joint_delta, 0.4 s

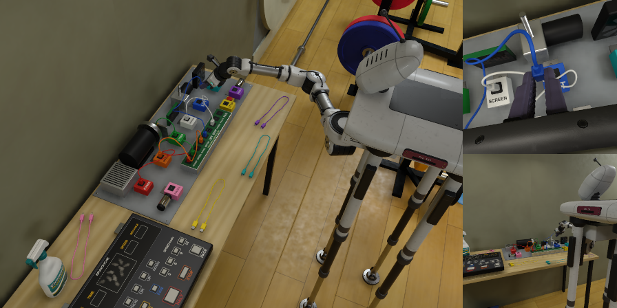R joints 62 89 -79 88 69 -64 30, 921 -187 1021, 66 -2 -75, -3 -100 0, 13. Torso joints 645. Base. Camera 209 1309 2415, 23 -62 -75, -92 -39 4

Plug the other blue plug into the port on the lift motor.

R503422458464433604466487 T502 B500500500
